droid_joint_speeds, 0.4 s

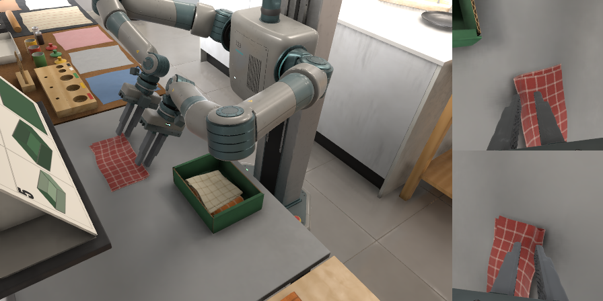R joints 107 29 -114 133 57 -78 22, 561 -110 820, 54 -1 -84, -84 1 -54, 22. L joints 98 25 -103 130 57 -87 18, 564 66 819, 54 0 -84, 84 -1 54, 22. Torso joints 549. Base. Camera 826 875 1549, -45 -63 -64, -83 55 4

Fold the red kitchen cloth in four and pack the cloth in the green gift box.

[0.09, 0.01, 0.08, 0.10, 0.14, -0.06, 0.03, 0.83, 0.08, 0.00, 0.08, 0.10, 0.13, -0.08, 0.05, 0.83, 0.000, 0.000, 0.000, 0.000]
